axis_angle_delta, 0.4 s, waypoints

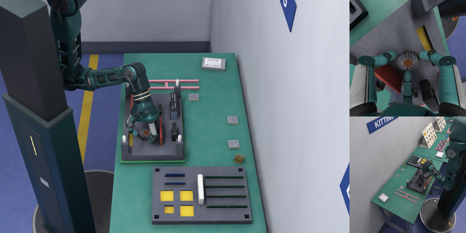R 126 -261 58, -1 -1 -100, 35 94 -1, 60, tips 0 -38 152, 33 19 152, -33 19 152. Base. Camera -749 -1079 1351, 55 43 -71, 63 -78 1

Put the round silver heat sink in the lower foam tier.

position: 1.0 0.2 4.3; rotation: 0.01 0.00 1.00 4.3; gripper: 8.4; thumb: 0.0 -1.3 0.0; index: 1.2 0.7 0.0; middle: -1.2 0.7 0.1
base: 0.0 0.0 0.0
